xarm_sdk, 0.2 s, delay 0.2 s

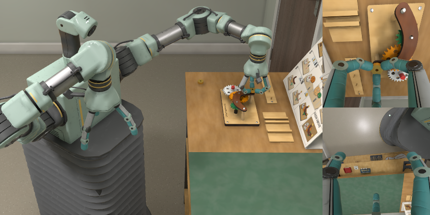R 333 -189 311, 0 0 -100, 0 100 0, 142, tips 0 -82 147, 71 41 147, -71 41 147. L 454 513 68, 0 0 -100, -45 -89 0, 19, tips 0 19 131, 14 -8 131, -15 -8 132. Base. Camera 1038 -872 1163, -47 63 -63, 81 59 -1
right.set_servo_cartesian([332.6, -188.7, 311.4, -180.0, -0.1, 180.0])
right.set_gripper_position(850)
right.move_thumb(0.0, -81.8, 146.7)
right.move_index(70.7, 40.8, 146.7)
right.move_middle(-70.7, 40.8, 146.7)
left.set_servo_cartesian([453.8, 512.8, 68.4, -180.0, 0.0, -26.6])
left.set_gripper_position(114)
left.move_thumb(0.0, 19.1, 131.5)
left.move_index(14.1, -8.1, 131.4)
left.move_middle(-15.3, -7.9, 131.5)
base.move(0.0, 0.0, 0.0)

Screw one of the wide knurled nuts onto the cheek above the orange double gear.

right.set_servo_cartesian([333.1, -188.7, 311.2, -180.1, -0.1, 180.0])
left.set_servo_cartesian([454.1, 512.1, 67.3, -180.1, 0.0, -42.1])
left.set_gripper_position(156)
left.move_thumb(0.0, 23.6, 131.5)
left.move_index(17.6, -10.6, 131.6)
left.move_middle(-18.2, -10.0, 131.8)
base.move(0.2, 0.0, 0.0)
